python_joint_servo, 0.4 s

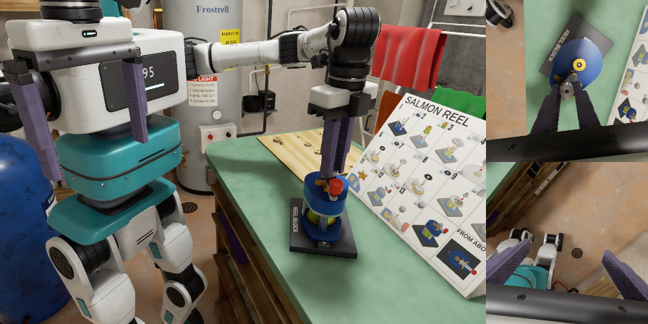R joints -7 136 40 122 -37 86 -131, 296 -226 290, 0 0 -100, 0 -100 0, 128. L joints 98 20 -81 72 -86 104 -152, 535 107 183, 0 0 -100, 42 91 0, 23. Torso joints 381. Base. Camera 670 -462 476, -46 76 -45, 85 52 1
right.servo_j([-0.116, 2.378, 0.698, 2.121, -0.646, 1.495, -2.278])
right.gripper.move(0.128)
left.servo_j([1.708, 0.345, -1.411, 1.255, -1.509, 1.811, -2.648])
left.gripper.move(0.023)
torso.move(0.381)
base.move(0.000, 0.000, 0.000)

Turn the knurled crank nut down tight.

left.servo_j([1.709, 0.345, -1.411, 1.255, -1.509, 1.811, -2.640])
left.gripper.move(0.037)
